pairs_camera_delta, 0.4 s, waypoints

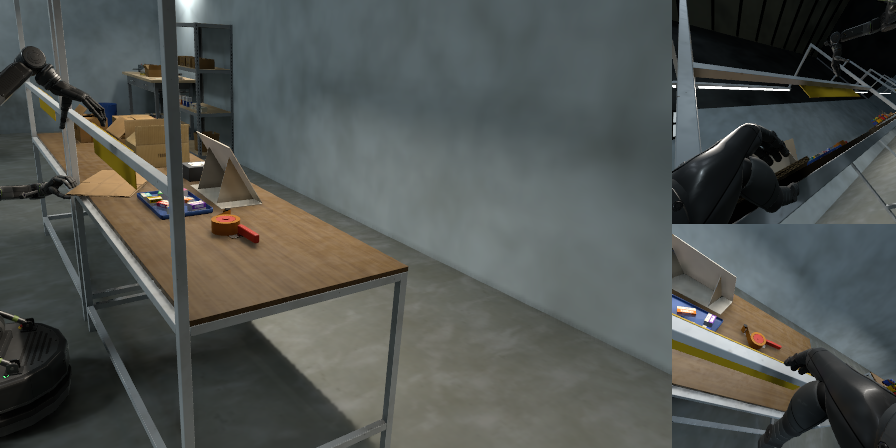R -796 -315 1685, 4 93 36, 94 -15 30, 96, tips 15 -12 123, 21 106 124, 4 106 125, -13 107 122, -28 104 102. L -1205 -146 2419, 86 46 -20, -36 84 41, 39, tips 15 -20 124, 21 -74 125, 4 -75 125, -12 -75 122, -28 -77 109. Base. Camera 1491, 5 -94 -32

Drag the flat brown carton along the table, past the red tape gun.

R: position x=+0 y=+0 z=+0 rotation rx=+0.0 ry=+0.0 rz=+0.1 thumb thumb_x=+0 thumb_y=+0 thumb_z=+0 | L: position x=+27 y=+3 z=-2 rotation rx=-0.4 ry=+5.2 rz=+0.3 grip=+1 thumb thumb_x=+0 thumb_y=+0 thumb_z=+0 index index_x=+0 index_y=+0 index_z=+0 middle middle_x=+0 middle_y=+0 middle_z=+0 ring ring_x=+0 ring_y=+0 ring_z=+0 little little_x=+0 little_y=-1 little_z=+0 | base forward=+0 left=+0 turn_left=+0.0
